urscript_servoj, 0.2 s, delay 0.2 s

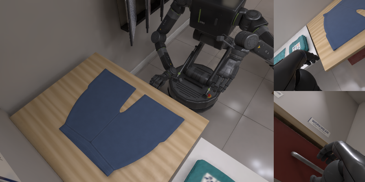R joints 38 20 -73 78 -83 -68 119, 590 -68 65, 94 0 -34, 34 0 94, 45, tips 15 18 124, 21 78 125, 4 79 126, -12 77 122, -27 80 110. L joints 88 54 -48 107 65 -97 42, 537 278 363, 0 0 -100, -100 0 0, 96, tips 15 12 123, 21 -106 124, 4 -106 125, -13 -107 122, -28 -104 102. Torso joints 182. Base. Camera 1208 374 1110, -41 -41 -81, -64 76 -6
servoj([0.6688, 0.3495, -1.2819, 1.3580, -1.4425, -1.1849, 2.0805]) # right
rq_move(135) # right
set_thumb([0.015, 0.018, 0.124]) # right
set_index([0.021, 0.078, 0.125]) # right
set_middle([0.004, 0.079, 0.126]) # right
set_ring([-0.012, 0.077, 0.122]) # right
set_little([-0.027, 0.080, 0.110]) # right
servoj([1.5419, 0.9416, -0.8439, 1.8760, 1.1351, -1.6983, 0.7327]) # left
rq_move(0) # left
set_thumb([0.015, 0.012, 0.123]) # left
set_index([0.021, -0.106, 0.124]) # left
set_middle([0.004, -0.106, 0.125]) # left
set_ring([-0.013, -0.107, 0.122]) # left
set_little([-0.028, -0.104, 0.102]) # left
set_torso([0.182])
set_base([0.000, 0.000, 0.0000])

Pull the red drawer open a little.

servoj([0.7221, 0.3076, -1.2995, 1.2366, -1.4397, -1.1703, 2.1522]) # right
rq_move(161) # right
set_thumb([0.015, 0.023, 0.124]) # right
set_index([0.021, 0.074, 0.125]) # right
set_middle([0.004, 0.076, 0.125]) # right
set_ring([-0.012, 0.076, 0.122]) # right
set_little([-0.027, 0.077, 0.110]) # right
servoj([1.5400, 0.9421, -0.8444, 1.8768, 1.1346, -1.6970, 0.7333]) # left
